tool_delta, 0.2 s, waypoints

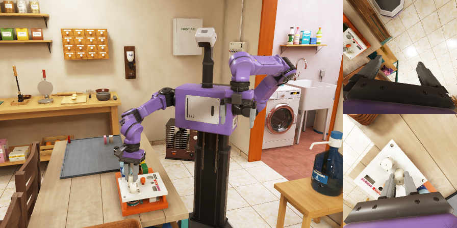R -171 573 982, -4 99 -10, -96 -1 27, 25. L 243 303 912, 0 100 0, 90 0 -44, 94. Base. Camera 1534, 0 29 96, 100 0 0

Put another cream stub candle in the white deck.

R497500502500500500492 L500500500 B500500500
